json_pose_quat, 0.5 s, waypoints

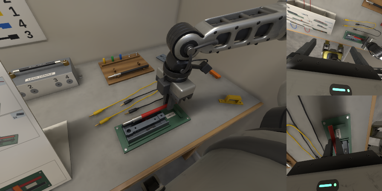R 289 -242 54, 0 0 -100, -100 6 0, 11. L 335 70 394, 0 0 -100, 0 -100 0, 110. Base. Head -30 47. Camera 109 -40 374, 59 -34 -73, -50 -86 0
{"right": {"position": [0.289, -0.242, 0.054], "rotation": [0.001, -0.687, 0.727, 0.001], "gripper": 0.011}, "left": {"position": [0.335, 0.070, 0.394], "rotation": [0.001, 1.000, 0.001, 0.001], "gripper": 0.110}, "base": [0.000, 0.000, 0.000], "head": [-0.528, 0.822]}

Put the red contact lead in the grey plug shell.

{"right": {"position": [0.289, -0.242, 0.045], "rotation": [0.002, -0.687, 0.727, 0.002], "gripper": 0.001}, "head": [-0.528, 0.821]}
